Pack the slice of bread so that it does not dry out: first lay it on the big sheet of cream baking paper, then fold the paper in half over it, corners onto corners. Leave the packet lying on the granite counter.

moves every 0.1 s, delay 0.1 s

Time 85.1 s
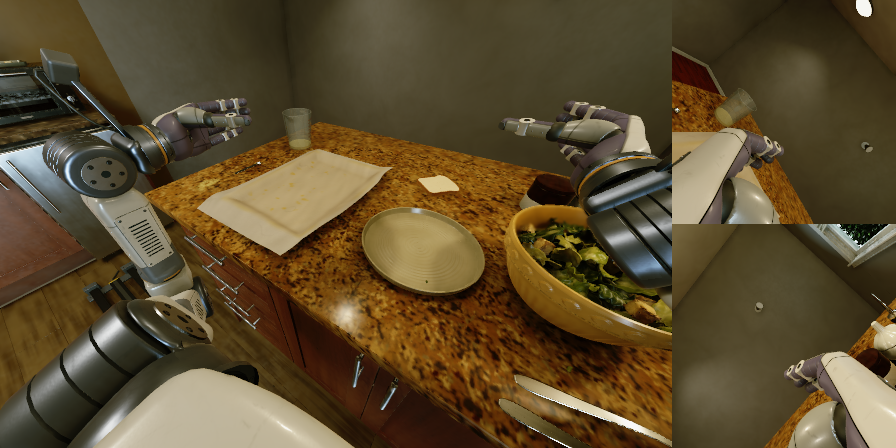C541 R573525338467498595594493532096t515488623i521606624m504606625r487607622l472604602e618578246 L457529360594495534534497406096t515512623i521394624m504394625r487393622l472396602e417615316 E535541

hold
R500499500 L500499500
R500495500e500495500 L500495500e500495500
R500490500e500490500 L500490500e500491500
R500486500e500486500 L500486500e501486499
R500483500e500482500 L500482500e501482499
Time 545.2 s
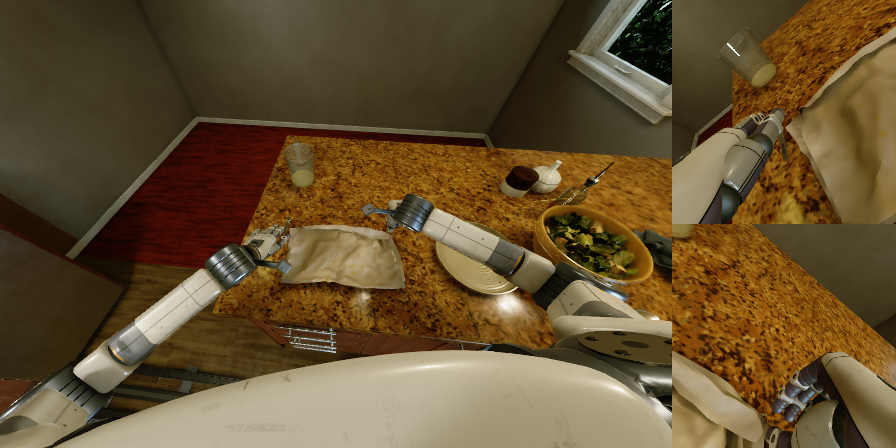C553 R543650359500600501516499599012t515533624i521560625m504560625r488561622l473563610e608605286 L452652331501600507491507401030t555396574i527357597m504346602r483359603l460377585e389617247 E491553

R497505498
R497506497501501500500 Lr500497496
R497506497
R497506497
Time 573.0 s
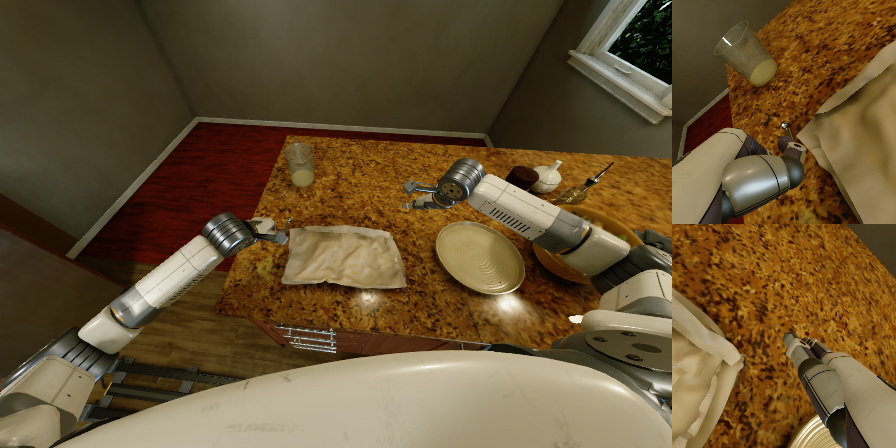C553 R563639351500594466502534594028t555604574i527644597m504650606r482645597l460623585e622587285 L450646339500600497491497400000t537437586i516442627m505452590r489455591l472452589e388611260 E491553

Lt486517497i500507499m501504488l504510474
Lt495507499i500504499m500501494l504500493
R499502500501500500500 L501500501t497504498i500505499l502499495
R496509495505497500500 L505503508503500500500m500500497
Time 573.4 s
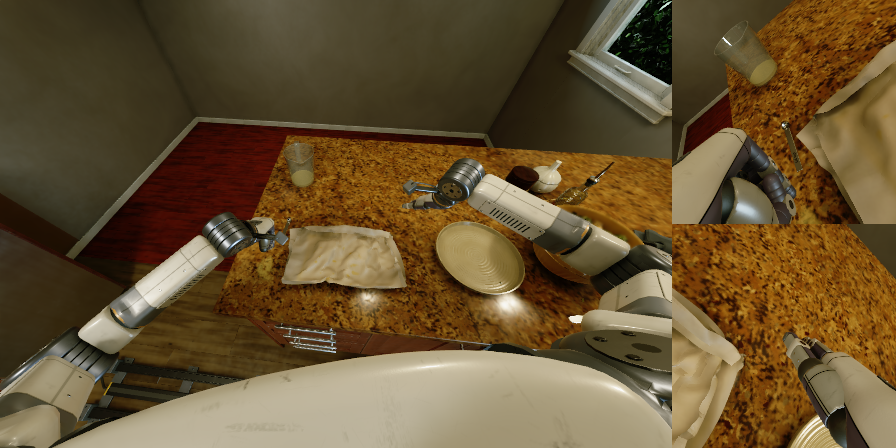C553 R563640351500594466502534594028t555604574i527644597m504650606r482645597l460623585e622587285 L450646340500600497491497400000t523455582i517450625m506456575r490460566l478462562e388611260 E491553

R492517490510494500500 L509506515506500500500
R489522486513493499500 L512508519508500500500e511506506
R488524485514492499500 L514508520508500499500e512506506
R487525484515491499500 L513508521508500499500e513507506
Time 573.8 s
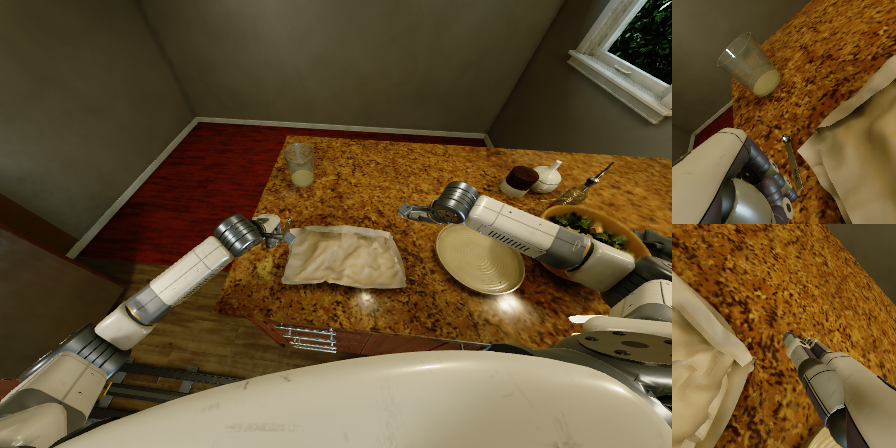C553 R559648346504598483492518598028t555604574i527644597m504650606r482645597l460623585e624588279 L455649347501600506491506401000t521456580i517452625m506456574r490460566l478461559e393614262 E491553

R487526484515491499500 L513508521509500499500
R487526484515491499500 L513508521509500499500
R488525485514491499500 L513509521509500499500
R489523486513492500500 L513509521508500499500
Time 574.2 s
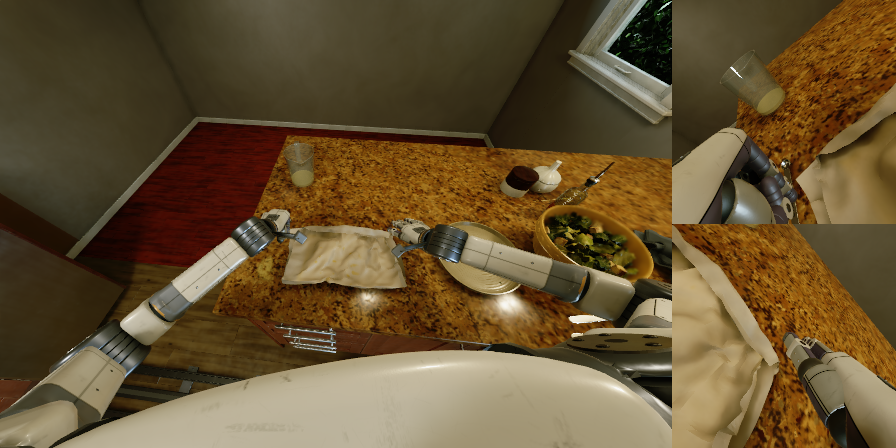C553 R553659340506600505479496598028t555604574i527644597m504650606r482645597l460623585e625592271 L461653357502598519491519402000t521456580i517452625m506456574r490460566l478461559e399617264 E491553

R491519489511494500500 L513509520508500500500
R495511494507496500500 L512508519508499500500
R499504498 L510507517507500499500
L506504511504500499500
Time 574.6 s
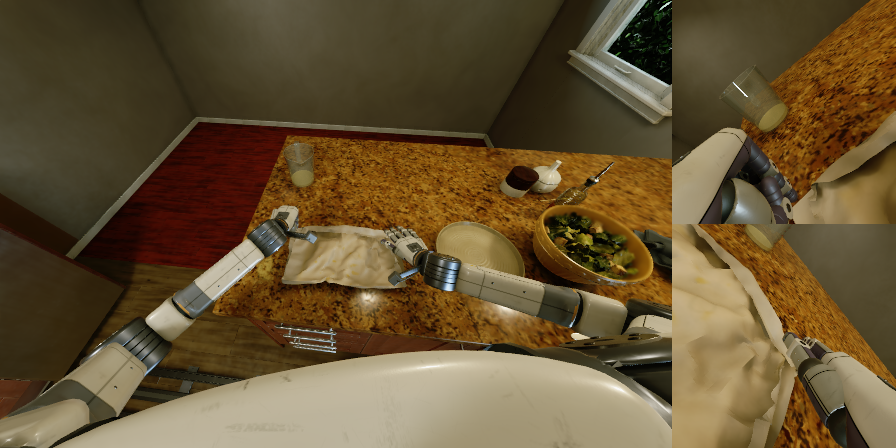C553 R551664338505599516473486595028t555604574i527644597m504650606r482645597l460623585e624595267 L466656366503596529491529405000t521456580i517452625m506456574r490460566l478461559e406620266 E491553

L501501504502500500500
hold
hold
R500500500
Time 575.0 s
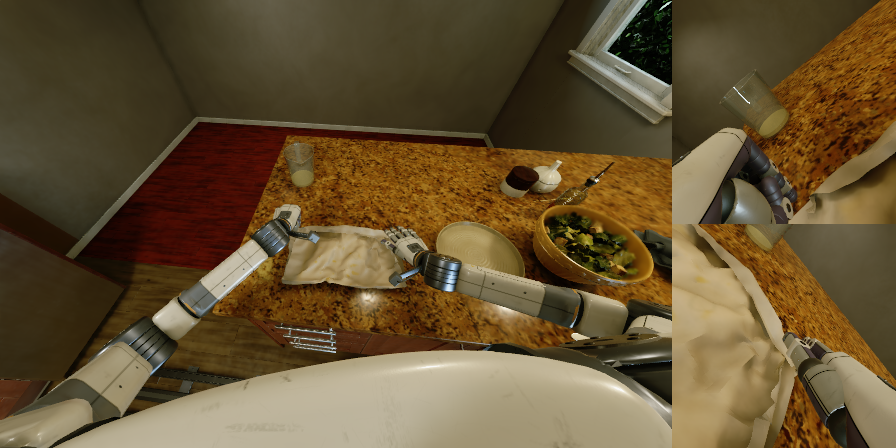C553 R551664338505599516473486595028t555604574i527644597m504650606r482645597l460623585e625595267 L466656367503595531491531405000t521456580i517452625m506456574r490460566l478461559e407621266 E491553

hold
R499502500 L501503500
R498506500 L501509500
R498509500 L501513500
R498510500 L501514501
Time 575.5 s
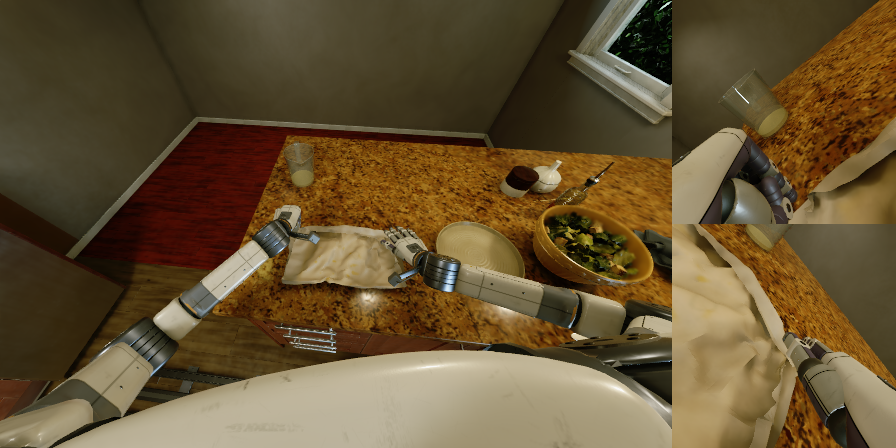C553 R551666338505599516473486595028t555604574i527644597m504650606r482645597l460623585e624597266 L466659367503595531491531405000t521456580i517452625m506456574r490460566l478461559e408621266 E491553

R498510500 L501514501
R498510500 L501512501
R498510500 L501510500
R499509500 L500508500e500500501
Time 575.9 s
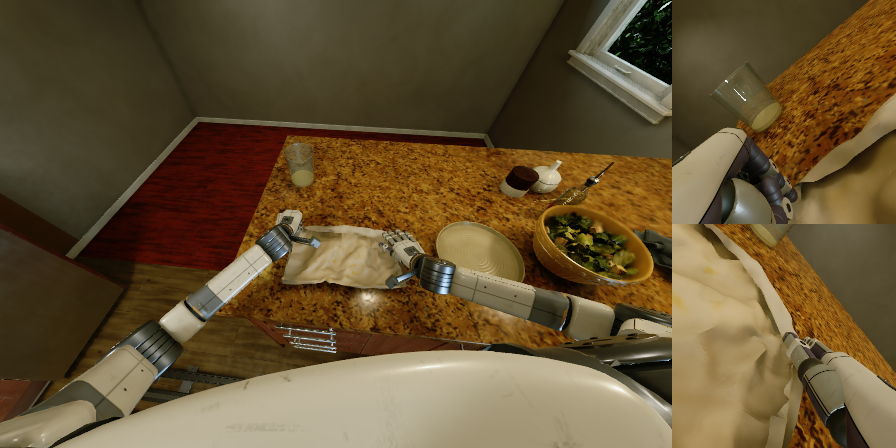C553 R550670338505599516473486595028t555604574i527644597m504650606r482645597l460623585e622600266 L467664367503595531491531405000t521456580i517452625m506456574r490460566l478461559e410623265 E491553

R499507500 L500507500
R499506500 L499506500
R500506500 L500507500
R500506500 L500507500
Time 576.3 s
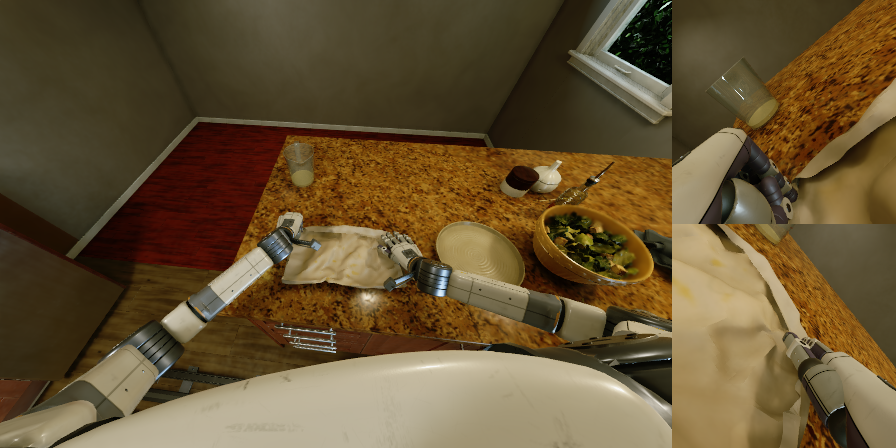C553 R549673338505599516473486595028t555604574i527644597m504650606r482645597l460623585e621601265 L467667367503595531491531405000t521456580i517452625m506456574r490460566l478461559e410623265 E491553

R500506500 L500506500
R500506500
R500506500
R499507501
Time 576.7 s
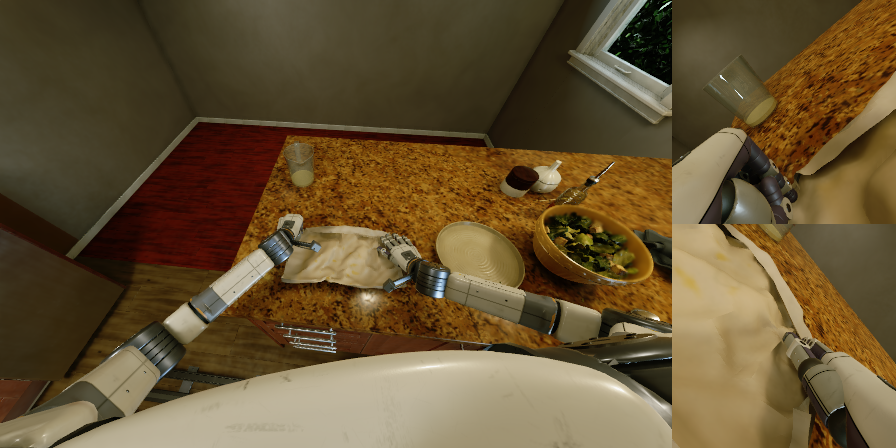C553 R549676338505599516473486595028t555604574i527644597m504650606r482645597l460623585e620603265 L467668367503595531491531405000t521456580i517452625m506456574r490460566l478461559e410623265 E491553

R499507501
R500507500m500503496e498501502
R501507499m501503495
R501505500t501500500i500499501m501503495
